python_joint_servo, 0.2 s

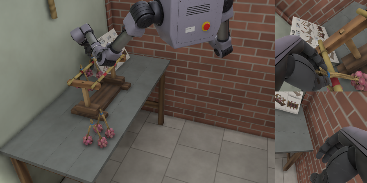R joints 5 20 121 21 -88 7, 480 -330 360, -1 2 -100, 100 9 -1, 30, tips 15 24 124, 22 69 125, 5 69 125, -13 70 122, -33 70 110. L joints 26 26 81 51 -81 -44, 577 383 303, 0 -1 -100, -75 66 0, 9, tips 15 -35 124, 22 -60 125, 5 -57 125, -11 -53 122, -30 -54 110. Torso joints 636. Base. Camera -1090 710 1121, 77 -30 -56, -39 -92 -3
right.servo_j([0.095, 0.357, 2.116, 0.373, -1.536, 0.120])
right.gripper.move(0.030)
right.move_thumb(0.015, 0.024, 0.124)
right.move_index(0.022, 0.069, 0.125)
right.move_middle(0.005, 0.069, 0.125)
right.move_ring(-0.013, 0.070, 0.122)
right.move_little(-0.033, 0.070, 0.110)
left.servo_j([0.459, 0.453, 1.410, 0.882, -1.417, -0.760])
left.gripper.move(0.009)
left.move_thumb(0.015, -0.035, 0.124)
left.move_index(0.022, -0.060, 0.125)
left.move_middle(0.005, -0.057, 0.125)
left.move_ring(-0.011, -0.053, 0.122)
left.move_little(-0.030, -0.054, 0.110)
torso.move(0.636)
base.move(0.000, 0.000, 0.000)

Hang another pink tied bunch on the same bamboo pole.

right.move_index(0.023, 0.069, 0.125)
right.move_little(-0.032, 0.069, 0.109)
left.servo_j([0.452, 0.443, 1.380, 0.875, -1.387, -0.787])
left.gripper.move(0.000)
left.move_thumb(0.016, -0.047, 0.120)
left.move_index(0.021, -0.053, 0.123)
left.move_middle(0.005, -0.050, 0.122)
left.move_ring(-0.012, -0.053, 0.122)
left.move_little(-0.029, -0.054, 0.110)
